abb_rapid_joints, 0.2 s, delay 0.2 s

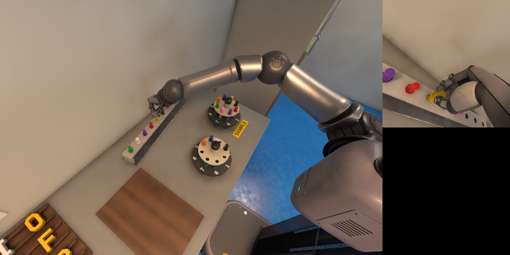R joints 109 8 48 63 -91 -49 72, 663 -17 91, 0 1 -100, 98 -18 -1, 6, tips 13 28 104, 21 47 106, 5 47 105, -8 34 53. Torso joints 770. Base. Camera 304 323 630, 30 -54 -79, -82 -57 8
MoveAbsJ [109.1,7.5,48.1,63.4,-90.8,-48.7,72.4], vmax, fine, tool0;
g_MoveTo 5.8;
Set_thumb [12.9,28.5,104.2];
Set_index [20.5,46.6,105.8];
Set_middle [4.9,47.2,105.3];
Set_ring [-8.3,33.7,53.0];
Set_torso [770.2];
Set_base [0.0,0.0,0.0];

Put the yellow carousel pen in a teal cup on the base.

MoveAbsJ [122.7,12.1,49.9,78.6,-89.0,-60.0,84.1], vmax, fine, tool0;
g_MoveTo 0.0;
Set_thumb [13.6,36.6,101.9];
Set_index [19.2,41.6,103.5];
Set_middle [5.0,43.1,103.5];
Set_ring [-8.3,33.7,51.0];
Set_base [-0.1,0.1,0.0];
